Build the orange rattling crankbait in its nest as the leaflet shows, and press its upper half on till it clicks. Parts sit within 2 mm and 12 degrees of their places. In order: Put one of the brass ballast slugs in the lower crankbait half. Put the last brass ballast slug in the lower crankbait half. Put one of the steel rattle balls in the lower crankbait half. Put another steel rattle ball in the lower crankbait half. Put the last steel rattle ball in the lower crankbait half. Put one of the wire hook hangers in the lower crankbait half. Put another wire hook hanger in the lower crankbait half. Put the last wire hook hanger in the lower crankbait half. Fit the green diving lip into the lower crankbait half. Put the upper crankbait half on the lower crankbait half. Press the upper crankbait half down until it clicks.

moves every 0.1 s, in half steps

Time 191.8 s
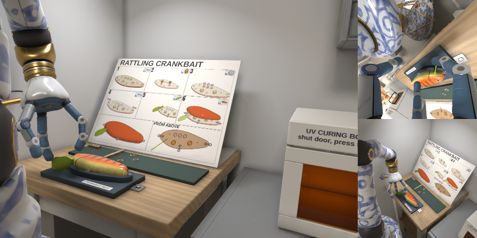C510 R441538376530590468531522592071t500456646i537521646m462522647e439437331

Ri503505500
hold
hold
R500498500
R500496500i502505501
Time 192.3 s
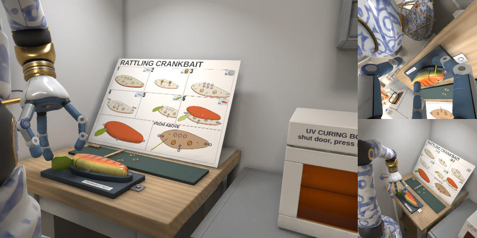C510 R441538376530590468531522592072t500456646i539522646m462522647e439437331

R496488498
R496482500502498501500
R511486505515480507500i500499500
R527492508527458512500i499497500
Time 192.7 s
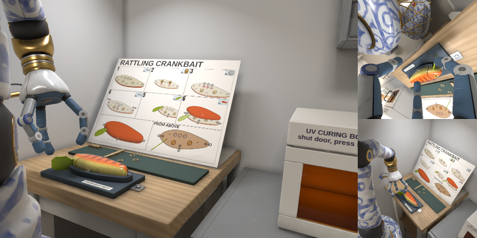C510 R442535377530593478520516597073t500456646i540525647m462522647e441435326

R535494505539440524500
R532498506544428533500i498498500
R532498506542426539500
R532500508536428542500e573508406
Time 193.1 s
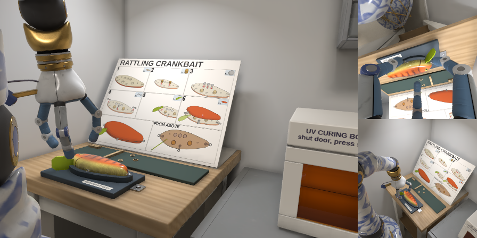C510 R449535379504598520468483593072t500456646i538523647m462522647e455431301

R531502510527440537500e566510446
R530506511518456528500
R520504509510476516500
R509502504505492504500
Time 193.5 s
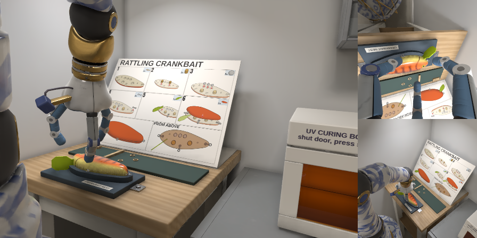C510 R453536381480593530449464578072t500456646i538523647m462522647e466433295

hold
hold
hold
hold
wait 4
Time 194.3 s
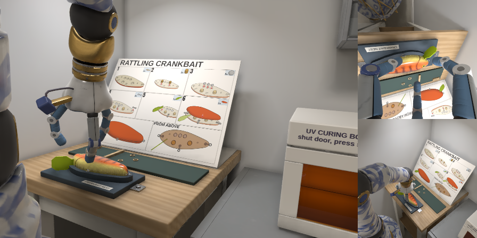C510 R453536381481593530448464578072t500456646i538523647m462522647e466433295

R499516497
R495530496
R496526498
R497514501
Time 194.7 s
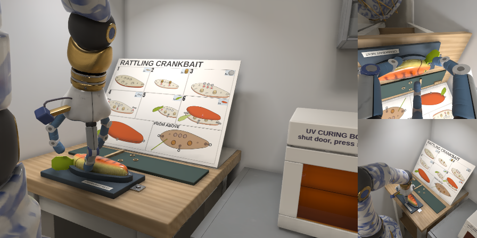C510 R453541381480593530448465578072t500456646i538523647m462522647e465433298

R497506501
R494502504
R491500505
R492500503
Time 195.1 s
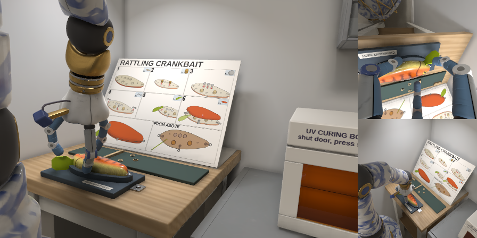C510 R451542382481594530448465578072t500456646i538523647m462522647e464432299

hold
R499500502
hold
hold
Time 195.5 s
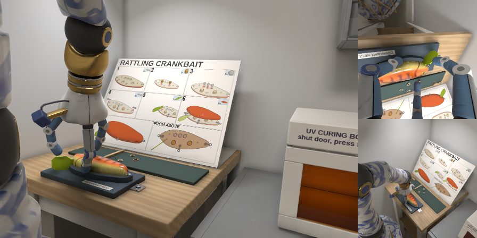C510 R451542382481593530448465578072t500456646i538523647m462522647e463432300

hold
R501500498
R499500497
hold
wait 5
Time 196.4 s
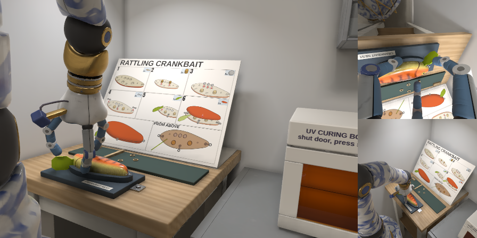C510 R451542382481593530448464578072t500456646i538523647m462522647e463432300

R501498498
R503496497
R503496497
R505496498
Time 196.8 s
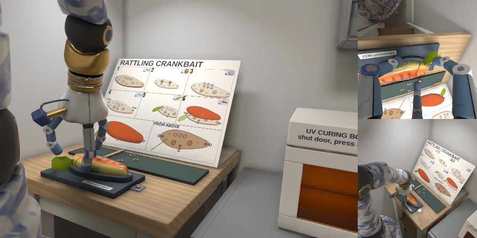C510 R451541381480593530448465578072t500456646i538523647m462522647e464432299

R508498497
hold
hold
hold
R500502500
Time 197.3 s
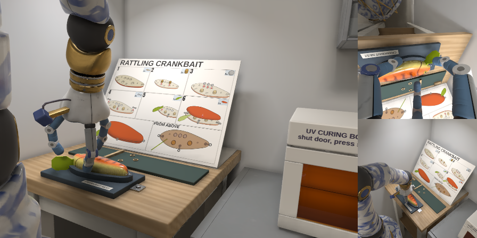C510 R452541381480593530448464578072t500456646i538523647m462522647e464433298

R500504500
R500504500
R499504502
R499504502
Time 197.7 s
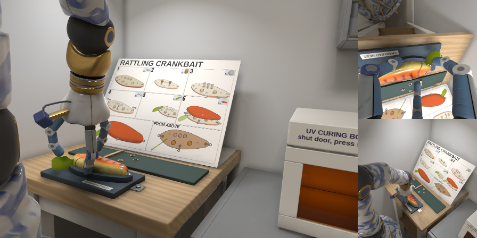C510 R452542381481593530448465578072t500456646i538523647m462522647e464432299

R497502503
R495502502
R495500502
R497500501
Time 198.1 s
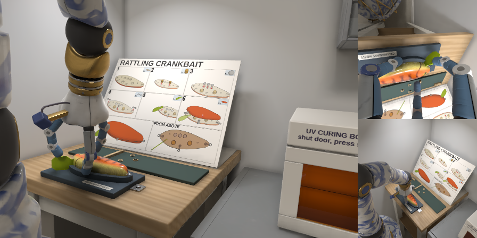C510 R451542381481594530448465578072t500456646i538523647m462522647e463432300

hold
hold
hold
hold
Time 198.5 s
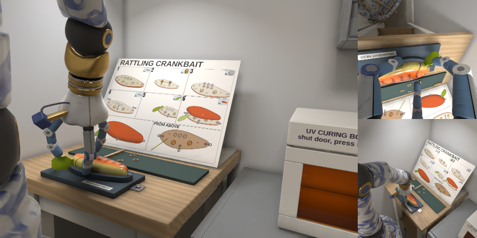C510 R451542381481593530448465578072t500456646i538523647m462522647e463432300

R499502502
hold
R499500502
hold
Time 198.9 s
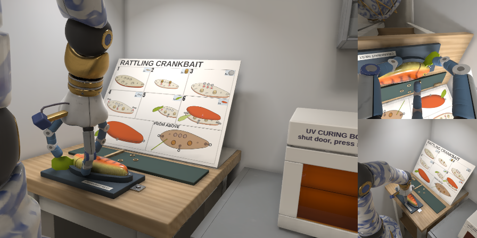C510 R451543382481594530448465578072t500456646i538523647m462522647e463432301

R499500502
hold
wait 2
R499500502
R497500501
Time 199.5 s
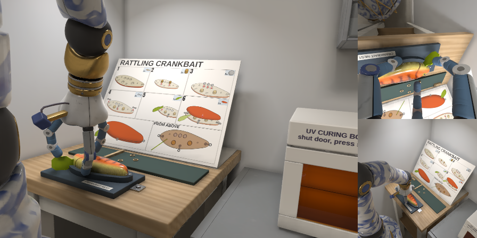C510 R451543382481594530449465578072t500455646i538523647m462522647e463432301

R497500501t500501501
R497500501
hold
R499500502t500502500
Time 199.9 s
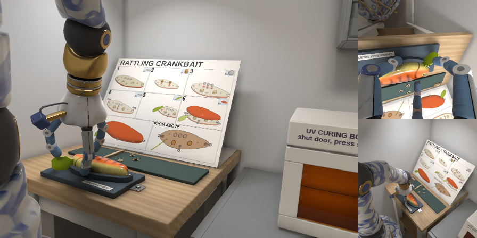C510 R450543382481594530449465578072t500455647i538523647m462522647e463432301

R499500502
hold
hold
R500498500t500502499
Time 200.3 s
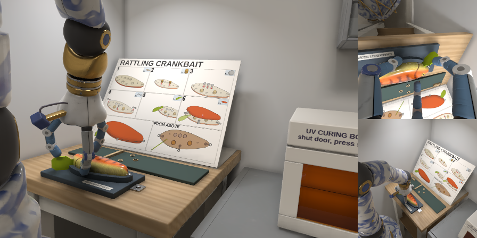C510 R450543382481594529449465578072t500456647i538523647m462522647e463432301

R503496499
R505496498
R507496499
R509498500
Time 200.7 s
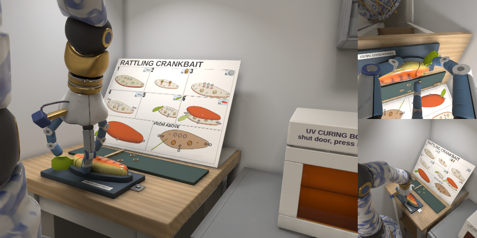C510 R451542382480593530449464578071t500457646i538523647m462522647e463432300

R509502500t500499500
hold
R502502501
R499502502
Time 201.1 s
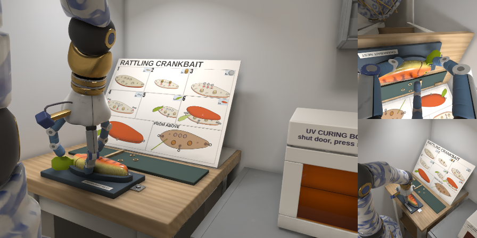C510 R452542382480593530448465578071t500457646i538523647m462522647e463432300

R497500503
R494500504t500499501
hold
R497502503
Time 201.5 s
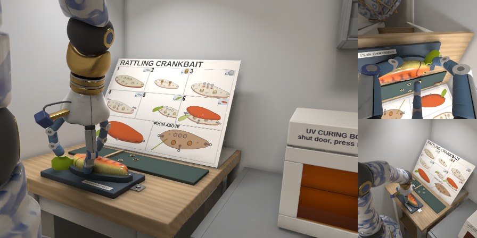C510 R452542382481594529448465578071t500457647i538523647m462522647e463432301

R497502503
hold
hold
hold
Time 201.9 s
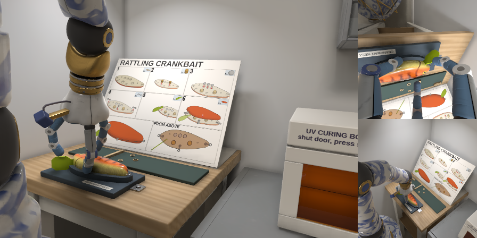C510 R451542382481594529448465578071t500456647i538523647m462522647e462432301

R497502501t500499500
hold
R497502501
hold
hold
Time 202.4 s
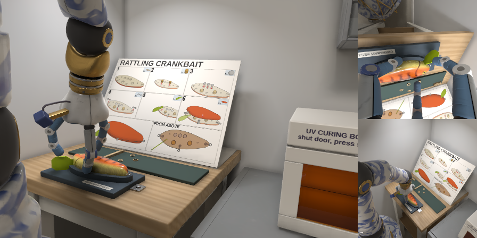C510 R451542383481594529448465578072t500456646i538523647m462522647e462432301

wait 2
R498498499
R499494497
R499488497
R499480497
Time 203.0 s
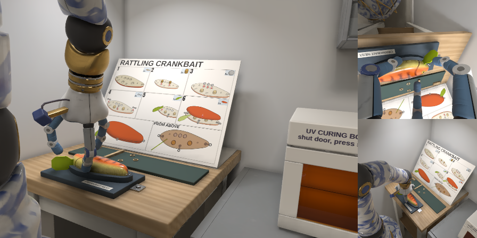C510 R451541382481594530448465578072t500455647i538523647m462522647e463432299

R501466498498498499500
R502452496493498497500t500501500
R504446495483500490500
R507446494473500481500
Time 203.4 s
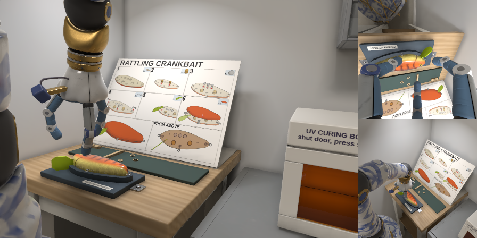C510 R452531381484596523447472580072t500456647i538523647m462522647e464433295

R511448494469500477500
R514450493468500479500
R511462494476500485500
R507476494486500492500
